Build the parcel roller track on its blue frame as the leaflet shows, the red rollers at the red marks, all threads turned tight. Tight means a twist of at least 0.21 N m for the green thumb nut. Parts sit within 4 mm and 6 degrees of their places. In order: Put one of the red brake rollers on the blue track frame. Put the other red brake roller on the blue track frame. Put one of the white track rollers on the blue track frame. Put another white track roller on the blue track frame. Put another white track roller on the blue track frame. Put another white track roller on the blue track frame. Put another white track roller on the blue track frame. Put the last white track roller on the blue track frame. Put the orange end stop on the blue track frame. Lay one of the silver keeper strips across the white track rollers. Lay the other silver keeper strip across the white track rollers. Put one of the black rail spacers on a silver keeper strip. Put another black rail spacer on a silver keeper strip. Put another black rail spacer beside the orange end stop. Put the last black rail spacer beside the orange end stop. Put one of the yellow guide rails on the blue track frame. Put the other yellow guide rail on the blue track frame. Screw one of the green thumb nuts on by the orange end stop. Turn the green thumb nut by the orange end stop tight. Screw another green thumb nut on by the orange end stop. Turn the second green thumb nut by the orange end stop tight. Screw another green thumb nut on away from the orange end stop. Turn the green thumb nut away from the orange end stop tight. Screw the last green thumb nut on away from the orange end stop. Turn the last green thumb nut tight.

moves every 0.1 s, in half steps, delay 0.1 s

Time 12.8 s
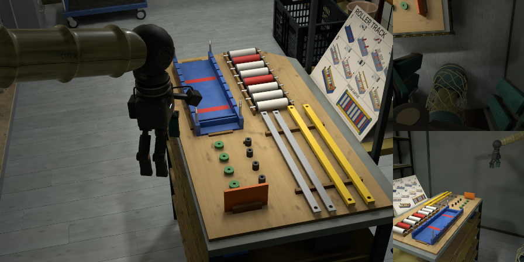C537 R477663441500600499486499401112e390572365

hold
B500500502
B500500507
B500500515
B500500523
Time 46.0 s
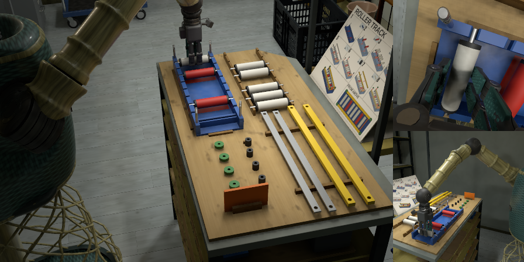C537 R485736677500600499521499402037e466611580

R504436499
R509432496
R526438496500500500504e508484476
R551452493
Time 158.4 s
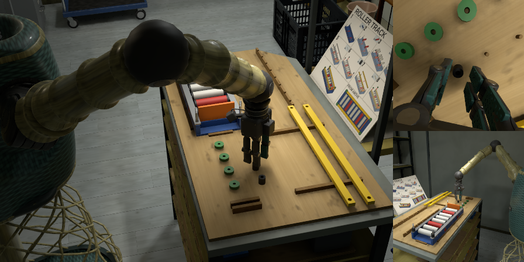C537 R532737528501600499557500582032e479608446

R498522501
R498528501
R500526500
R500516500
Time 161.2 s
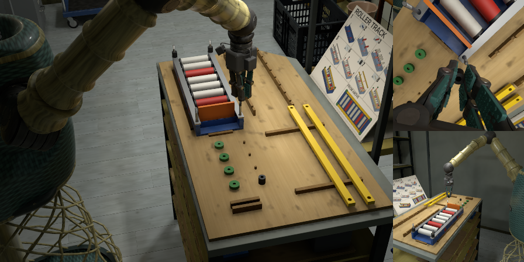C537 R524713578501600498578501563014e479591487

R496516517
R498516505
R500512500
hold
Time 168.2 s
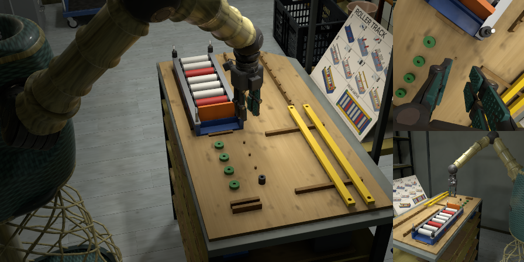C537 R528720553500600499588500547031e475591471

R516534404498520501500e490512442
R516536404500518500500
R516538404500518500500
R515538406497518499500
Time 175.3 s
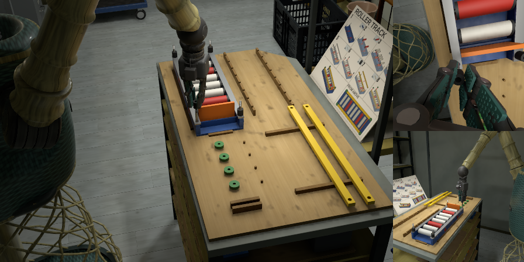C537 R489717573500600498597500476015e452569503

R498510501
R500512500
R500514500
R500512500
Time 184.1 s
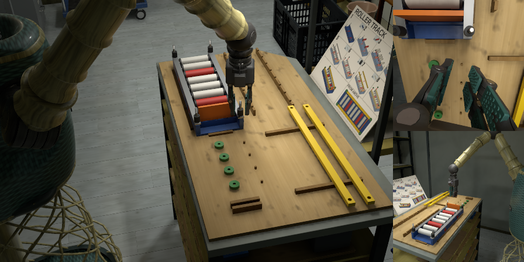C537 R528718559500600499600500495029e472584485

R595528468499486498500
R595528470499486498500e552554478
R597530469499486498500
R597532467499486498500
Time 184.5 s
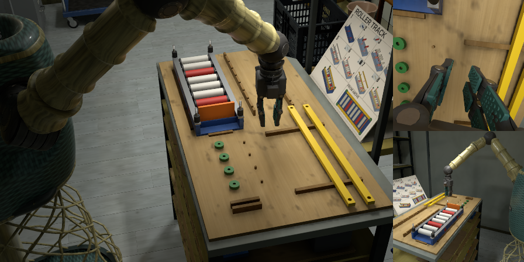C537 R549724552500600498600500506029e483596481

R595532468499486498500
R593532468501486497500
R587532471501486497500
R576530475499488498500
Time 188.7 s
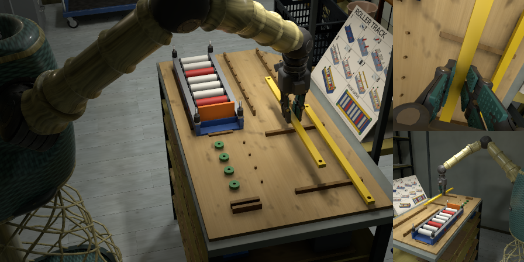C537 R556720560501600499598500521019e486598486

R415478574e473464541
R416480571e474466542
R417482568e474468542
R416484571501502502500e473470547
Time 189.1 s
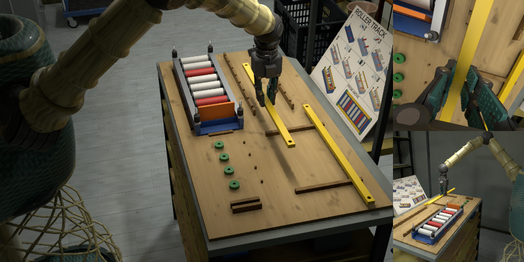C537 R538716576501600499598500520019e479590496

R414486572e472472549
R415486574e472474549
R416490571e473476551
R416492571e472478554
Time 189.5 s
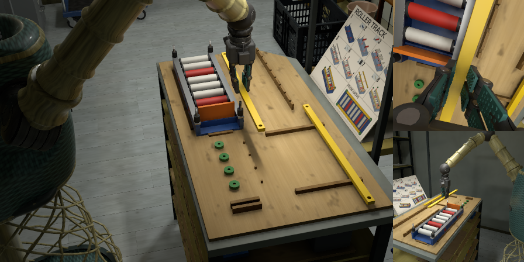C537 R522713589501600499598500519019e475585504

R416494571e470482556
R416496571e471484558
R414496572e470484561
R416498571e470488561
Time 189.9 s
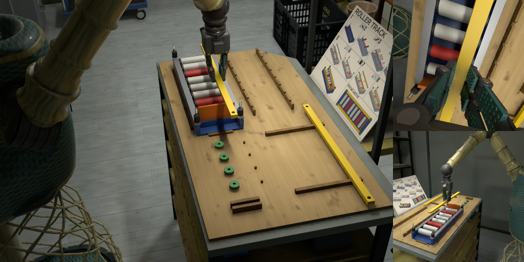C537 R502712607500600498598500519019e466579521

R418502570e470492561
R423508566e471496563
R429512560e474498559
R445516547e482502548
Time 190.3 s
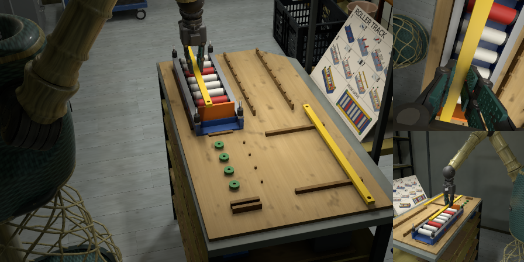C537 R484713622501600498598500519019e459578535

R465520531e492506535
R484522513e500508523
R495520504500502500500e505506513
R498512501e505504507
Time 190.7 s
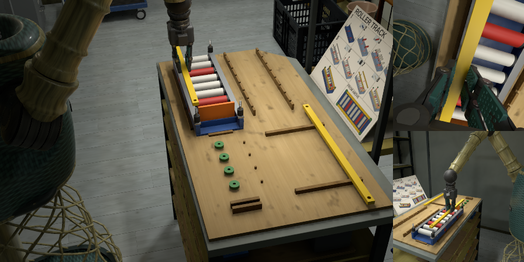C537 R478718627500600499598500519019e458579541

Re501502502
hold
hold
hold
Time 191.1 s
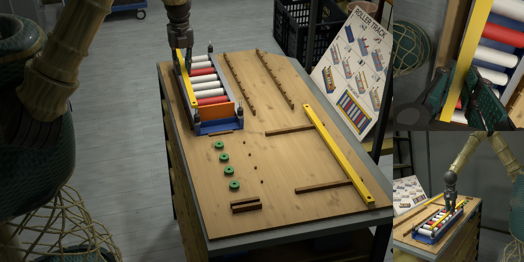C537 R477719627501600499598500519019e458580541

hold
hold
R502500499
hold
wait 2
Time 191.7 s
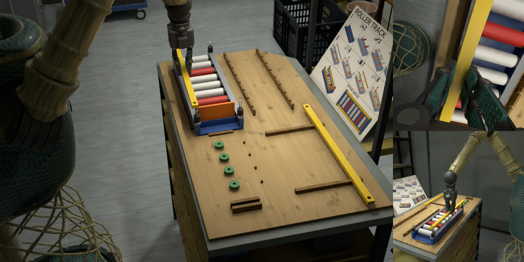C537 R478719627501600499598500519019e459580541

hold
R498500501500498500500
R497502499503496501500
R499502498
R502502499
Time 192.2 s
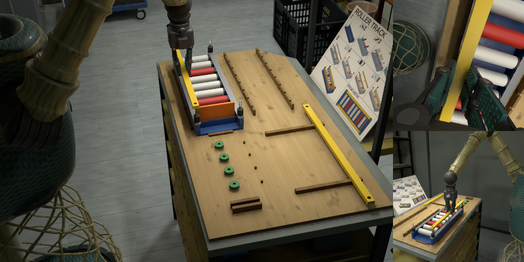C537 R478719627500600500598500521019e459580540

R501504502
R499508503
R498510501
R499510498
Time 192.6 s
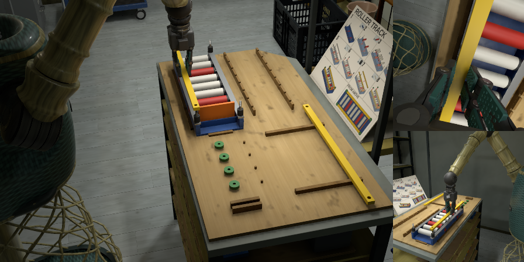C537 R478721627500600500598500521019e460581541

R500510500
R500510500
R500512500
R500510500
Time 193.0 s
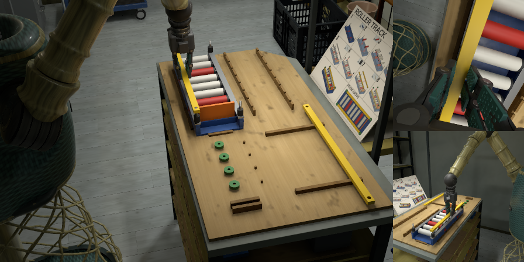C537 R478723627500600500598500521019e460581542

R500508500
R503504501
R498504501
R495502498
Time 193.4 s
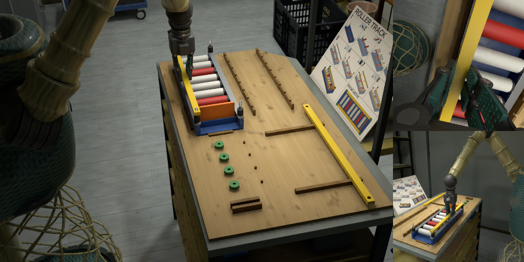C537 R478725627500600500598500521019e461582543

R497504499
hold
R501504502
R500506500
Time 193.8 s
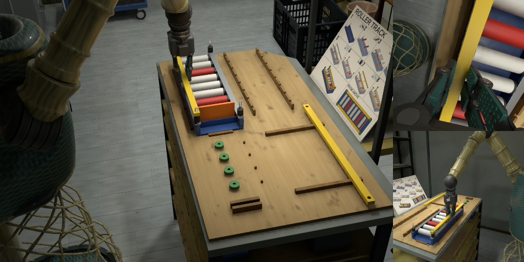C537 R478726627500600500598500521019e461582544

R500508500
R500506500
hold
hold
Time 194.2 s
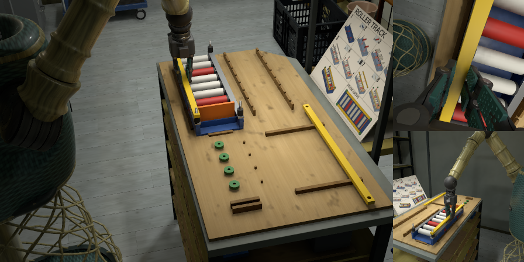C537 R478727627500600500598500521019e461583545

hold
R500500500500500500510
R500498500500500500508
R500490500
R500478500
R503462497
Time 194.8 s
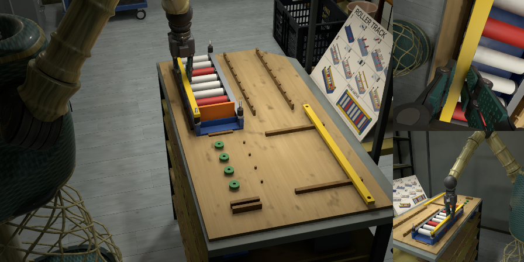C537 R478725627500600500598500521023e461582544

R510450492500500500506
R530452478
R550460463
R567472451
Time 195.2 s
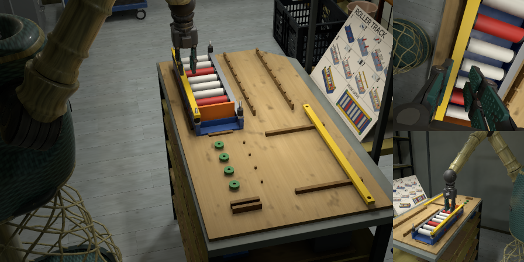C537 R482716624500600500598500521029e460579537

R578484442
R583492438
R583498438e537516441
R585504437e537520445
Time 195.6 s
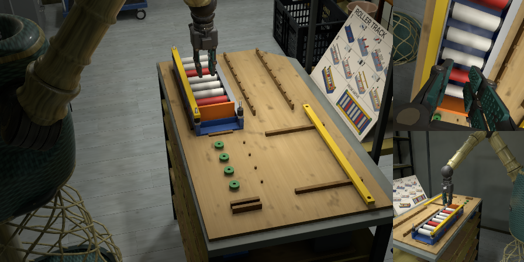C537 R501713609500600500598500521029e468581520

R583508438e534520450
R584510440e531522454
R584510440e530522456
R583514438e530526456
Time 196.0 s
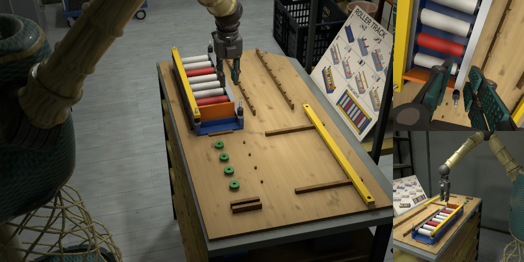C537 R520715596499600500598501521029e476586509

R583516438e531528458
R582516440e530530461
R584516440e529530463
R582518440e529532465
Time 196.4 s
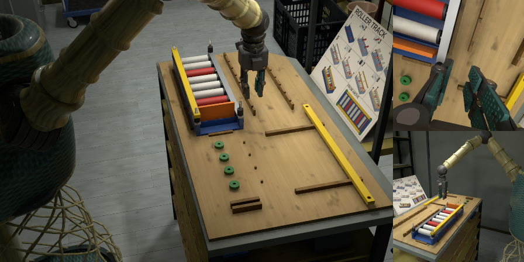C537 R538719582499600500598501521029e483593500

R582520440499500498500e529534465
R582520440e528534468
R581522439e529536470
R582520440e528538472
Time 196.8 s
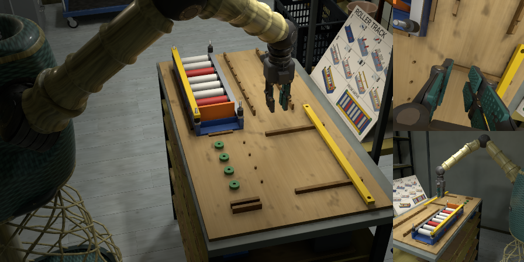C537 R556723569499600500598501521029e490601492

R582524440e529542474
R582524440e527542477
R580524441e529544480
R580526441e527546481
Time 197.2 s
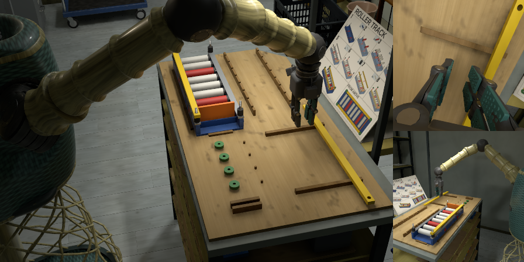C537 R573729556499600500598501521029e496611486

R576526443e528548485
R569526450e524542489
R555522459e521536494
R535516474e514524497
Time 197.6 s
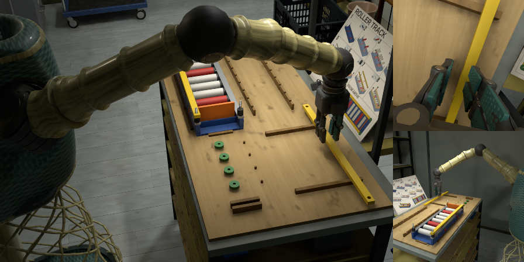C537 R588734545499600499598501521029e501620484

R518512486e508514499
R507504497e503506501
Re501502502
hold
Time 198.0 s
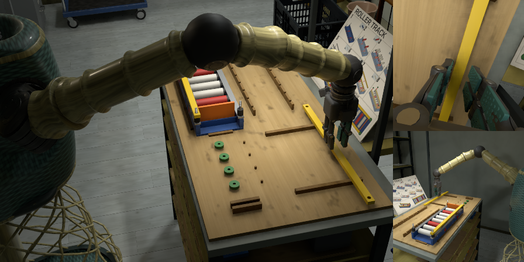C537 R591736543500600499598501521029e502623483

hold
R498500501
hold
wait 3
R498510501
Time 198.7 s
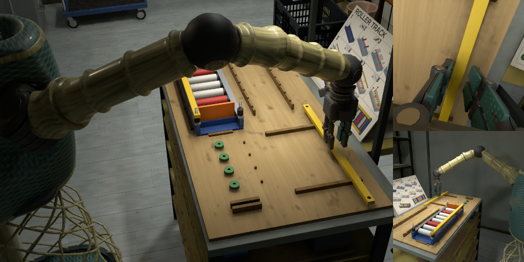C537 R591736543500600499598500521029e502622483

R497522499
R497528499
R500524500
R499512503
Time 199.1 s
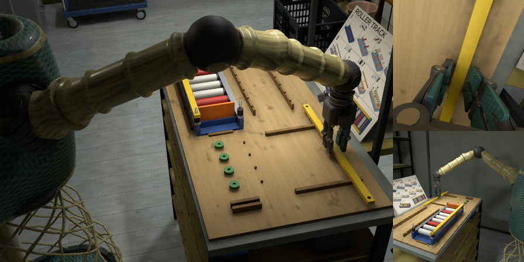C537 R591742542500600499598501521029e504625484

R499502503
R498498501
R498500501500500500471
R500500500
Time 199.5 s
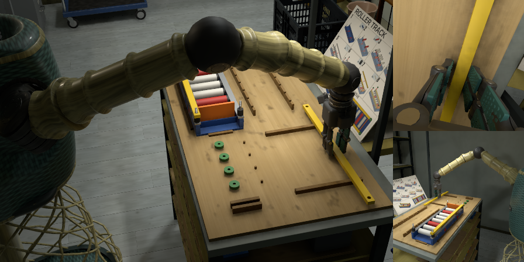C537 R591742543500600499598500521028e504625484

hold
hold
hold
R498498501
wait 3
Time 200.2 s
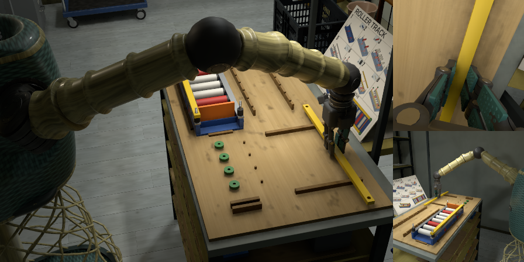C537 R591742542500600499598500521019e504625484

hold
R498496501
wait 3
R499488503
R498476505
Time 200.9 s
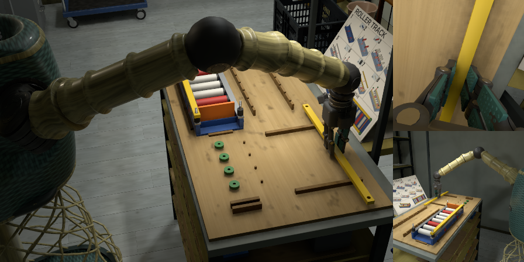C537 R591741542500600499598501521019e504624484

R487458516
R473444530
R457440549
R444446565e477456519
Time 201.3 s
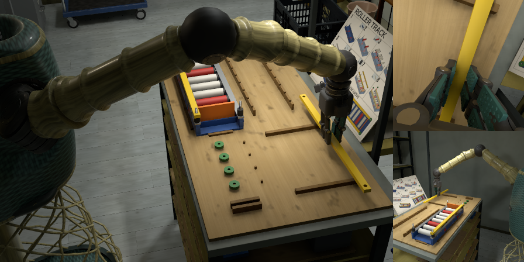C537 R586731549500600500598500521019e500617486

R434454575e478456526
R433462577e478458532
R432466580e478462538
R430470581e477464541
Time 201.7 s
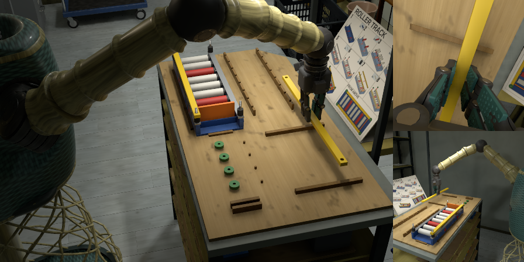C537 R574723563500600499598500521019e496610490

R428472581500502500500e478466543
R428476581e479468545
R430480581e479472547
R431480582e478474549
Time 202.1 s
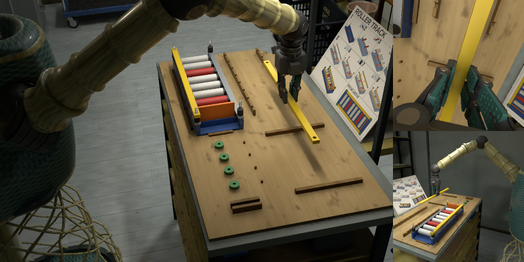C537 R557718583501600499598499520019e489600502

R430482581e479476551
R428484581e478478554
R430486579e478480554
R428488581e477484556
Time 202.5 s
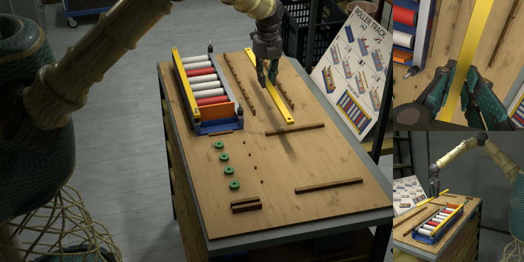C537 R542714600501600499598500520019e484595514

R429488583500500500500e477486558
R428492581
R428496581
R430498581501500502500
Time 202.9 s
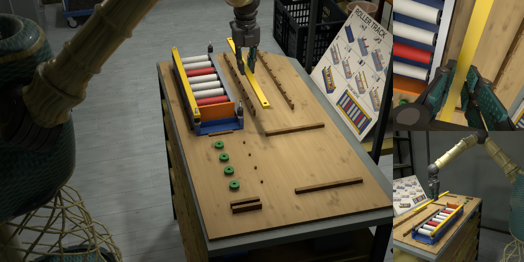C537 R526713618501600498598499520019e479592528

R434502575
R441508568
R455514550
R472518532
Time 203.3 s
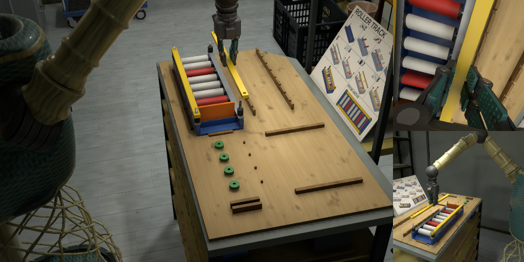C537 R514715632500600498598500519019e474592540

R487520516
R495518504
R500512500500502500500
hold
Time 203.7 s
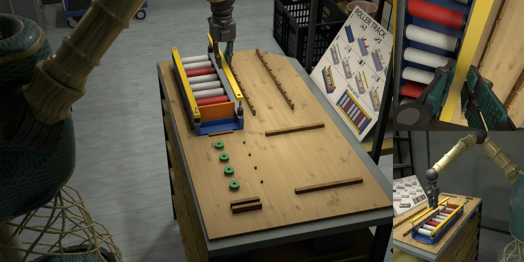C537 R512718634500600499598500519019e474593543

hold
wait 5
R499500498
hold
hold
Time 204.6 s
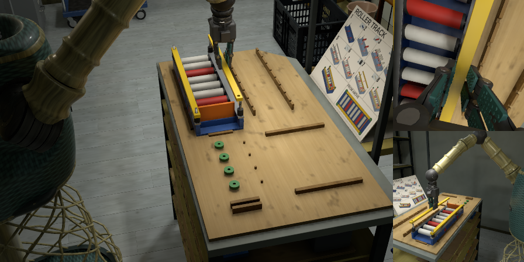C537 R512719634500600499598500519019e474593543

hold
R500498500500498500500
R500500500502496499500
R500502500
R500502500
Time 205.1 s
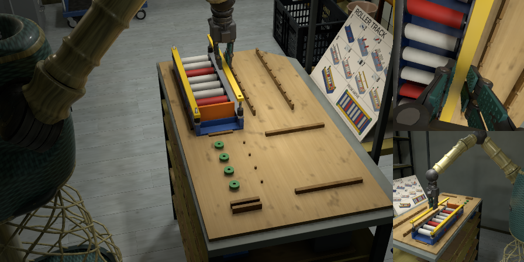C537 R512719634501600499598500520019e475593542

R500504500
R498508501
R498510501
R500510500
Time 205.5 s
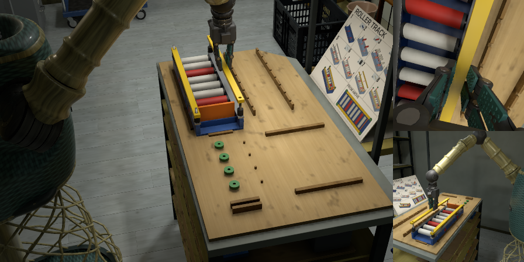C537 R512721634500600499598500520019e475594543

R500510500
R500510500
R498510501
R498510501
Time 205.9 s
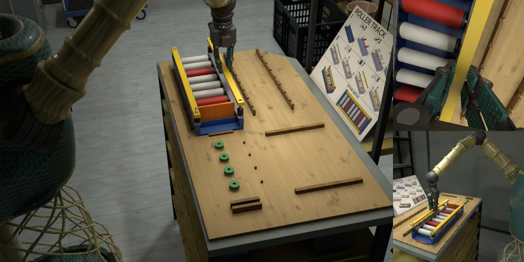C537 R512723634500600499598500520019e476595544

R500510500
R502508499
R503506501
R500504500e507506497
